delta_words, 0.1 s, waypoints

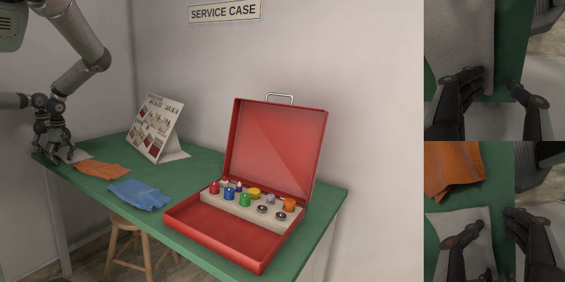R -654 457 1088, -2 100 -2, -66 -2 -75, 36, tips 0 -28 145, 23 26 147, 0 26 146, -23 26 146. L -785 456 1207, 0 100 1, -67 1 -74, 36, tips 0 28 145, 23 -26 146, 0 -26 147, -23 -26 147. Base. Camera 481, 1 31 95, 100 -2 0

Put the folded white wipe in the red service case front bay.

R right 6 down 4 away 6 open 1t500501500i500499500m500500500r500500500 L right 2 down 4 away 4 open 1t500500500i500500500m500500500r500499499 B500500500
